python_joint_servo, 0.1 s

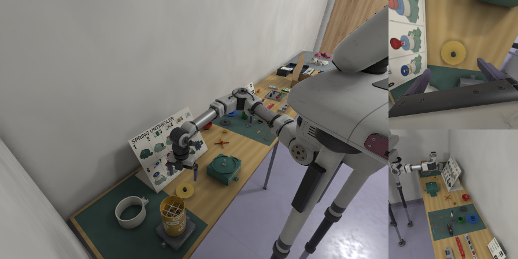R joints 0 99 -97 108 -83 80 -29, 528 388 121, 0 1 -100, -71 -71 0, 110. Torso joints 642. Base. Camera -60 595 814, 74 -35 -57, -45 -89 -4
arm.servo_j([0.000, 1.734, -1.687, 1.877, -1.447, 1.404, -0.500])
arm.gripper.move(0.110)
torso.move(0.642)
base.move(0.000, 0.000, 0.000)

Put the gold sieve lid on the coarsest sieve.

arm.servo_j([-0.009, 1.683, -1.759, 1.872, -1.519, 1.352, -0.492])
